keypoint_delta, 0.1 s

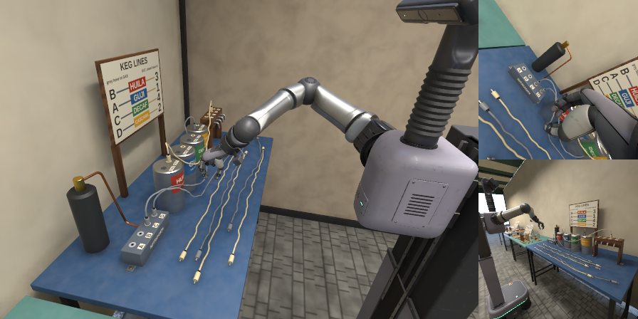R -65 452 707, -2 100 9, -98 -3 19, 19, tips 13 24 104, 20 55 105, 5 55 105, -8 34 56. Base. Camera 726, 3 48 88, 100 -5 0

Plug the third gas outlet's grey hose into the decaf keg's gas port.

R500500501505500499496500500t500500501i501501500m500500500r500500500 B502485500
